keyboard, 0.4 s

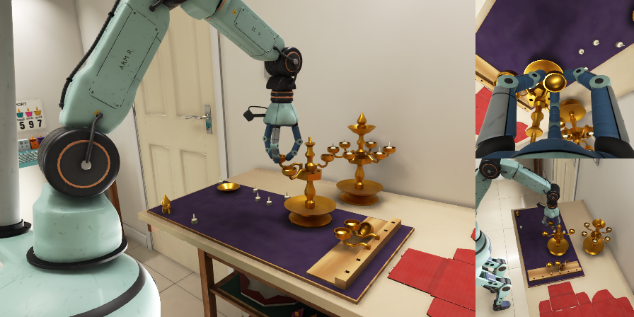R 104 226 871, -6 100 1, 39 1 92, 32, tips 0 -24 146, 21 12 145, -21 12 145. Base. Camera 418, -1 25 97, 100 6 0

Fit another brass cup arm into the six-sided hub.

> a1 f7 x15 thumb 0 2 -1 middle -1 -2 1
